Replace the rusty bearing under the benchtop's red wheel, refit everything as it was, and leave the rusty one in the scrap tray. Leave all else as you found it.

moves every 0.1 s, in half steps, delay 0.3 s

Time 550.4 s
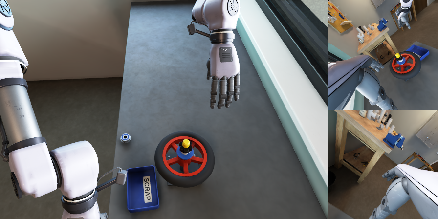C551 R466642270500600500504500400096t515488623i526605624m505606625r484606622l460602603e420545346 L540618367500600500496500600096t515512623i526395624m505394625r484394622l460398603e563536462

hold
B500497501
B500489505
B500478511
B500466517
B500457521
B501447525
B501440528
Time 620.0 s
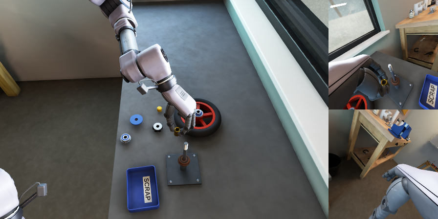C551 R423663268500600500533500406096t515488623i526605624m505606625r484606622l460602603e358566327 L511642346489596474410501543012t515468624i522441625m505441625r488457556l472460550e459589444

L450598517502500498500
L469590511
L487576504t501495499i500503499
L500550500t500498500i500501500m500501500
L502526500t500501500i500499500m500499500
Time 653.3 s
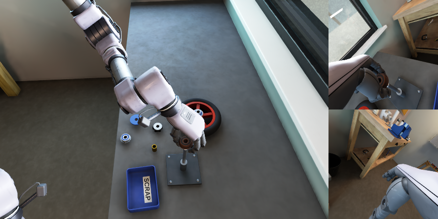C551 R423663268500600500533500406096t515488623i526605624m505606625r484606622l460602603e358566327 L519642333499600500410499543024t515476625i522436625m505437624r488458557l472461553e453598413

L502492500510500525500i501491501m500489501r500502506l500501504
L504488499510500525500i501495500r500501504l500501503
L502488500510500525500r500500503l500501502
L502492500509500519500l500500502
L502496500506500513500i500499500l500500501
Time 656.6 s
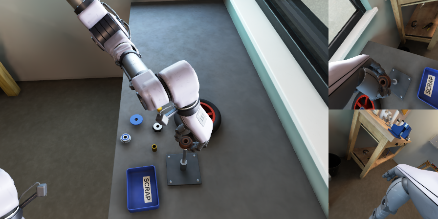C551 R423663268500600500533500406096t515488623i526605624m505606625r484606622l460602603e358566327 L518637333470594515415467540026t514474625i522433627m505433626r489460566l473462559e462591401

Lt503476491r500500497
Lr500500497l500500498
Ll500500498
Lr500500497l500500498
hold
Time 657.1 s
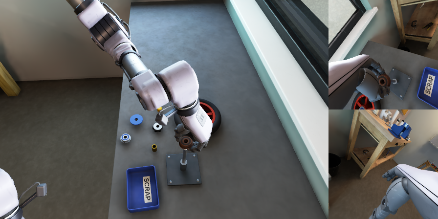C551 R423663268500600500533500406096t515488623i526605624m505606625r484606622l460602603e358566327 L517637333470594515415466540022t515471624i522433625m505434624r489460562l473462556e462591401

Lm500511496r500499497l500499498
hold
hold
Lr500499499l500499498
hold
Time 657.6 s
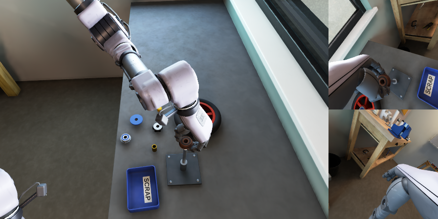C551 R423663268500600500533500406096t515488623i526605624m505606625r484606622l460602603e358566327 L517637333470594515415466540022t515471624i522433625m505434624r488459557l473462553e462591401

hold
L502498498503500506500
L504496497504500513500
L506494497505500515500
L506492497504500511500t503472489i499516495m500513495r500499499l500499500
L504486497t504469487i499518494m500515494
L505482495500500502500t504466485i498520493m500517493
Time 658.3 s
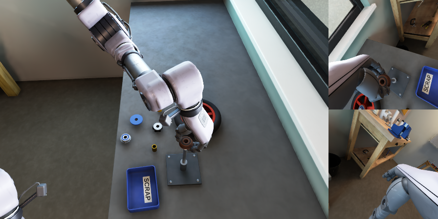C551 R423663268500600500533500406096t515488623i526605624m505606625r484606622l460602603e358566327 L518637333465592517417461539022t515471624i522433625m505434625r488458556l472461551e463589399

L505478495i498521493
L507476493i498521494m500518492
L509476492t505468485i498521493
hold
hold
